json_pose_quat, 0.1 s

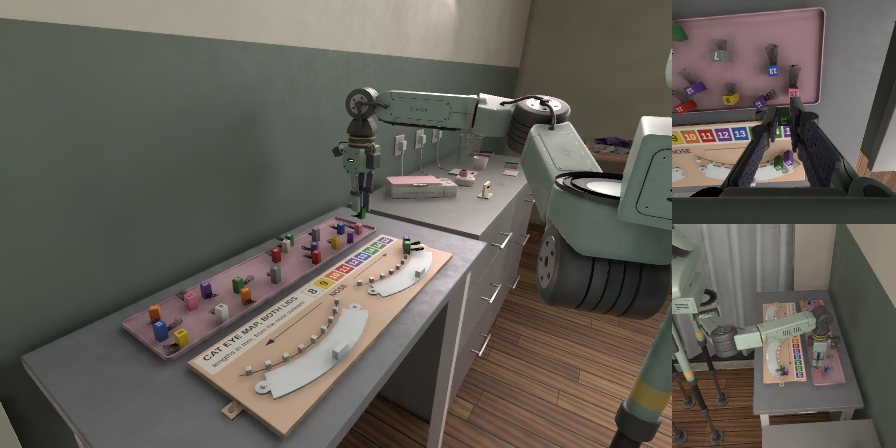R 727 -223 86, 1 -1 -100, -5 -100 1, 14. Base. Camera 243 509 391, 56 -74 -38, -79 -61 1
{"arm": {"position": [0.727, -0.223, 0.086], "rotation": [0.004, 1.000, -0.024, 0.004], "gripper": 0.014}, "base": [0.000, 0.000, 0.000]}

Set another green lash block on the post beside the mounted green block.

{"arm": {"position": [0.689, -0.211, 0.085], "rotation": [-0.002, 0.980, 0.201, 0.000], "gripper": 0.009}}
